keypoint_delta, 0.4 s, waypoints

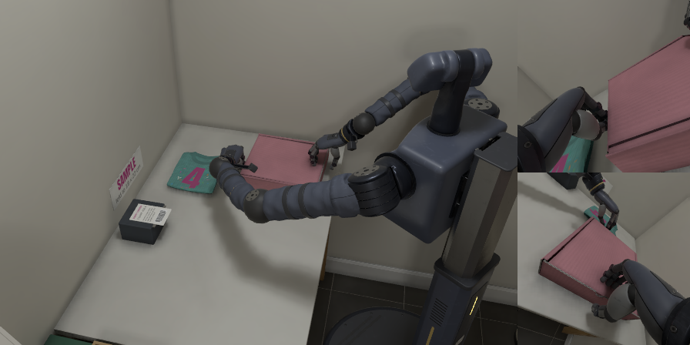R 229 1190 1502, -7 100 2, -95 -7 29, 46, tips 15 17 124, 21 77 125, 4 77 125, -12 78 122, -27 80 109. L -63 1211 1526, 16 89 43, -13 46 -88, 0, tips 13 -40 123, 22 -48 125, 4 -50 125, -13 -51 122, -27 -53 109. Base. Camera 1264, 0 63 77, 100 0 0

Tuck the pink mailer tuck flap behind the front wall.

R499499500493499502512501496t500505500i500495500m500495500r500493500l500496500 L500494499496505490499495510t500511501i502485502m500491501r500492500l499489500 B500500500
